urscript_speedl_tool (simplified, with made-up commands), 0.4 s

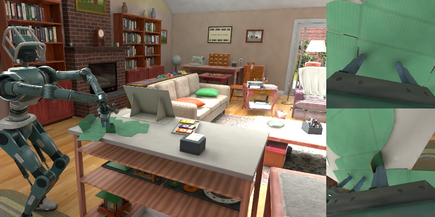R -363 547 1583, 6 93 37, -2 38 -93, 0. L -430 593 1762, 9 100 0, -3 0 -100, 90. Base. Camera 608, 0 26 97, 100 -2 0

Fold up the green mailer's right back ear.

right: speedl(in_tool([-0.001, -0.075, 0.049, -0.24, 0.01, -0.01]), a=5)
right: rq_move(254)
left: speedl(in_tool([0.000, 0.000, 0.000, 0.00, 0.00, 0.00]), a=5)
left: rq_move(46)
set_base([0.000, 0.000, 0.000])
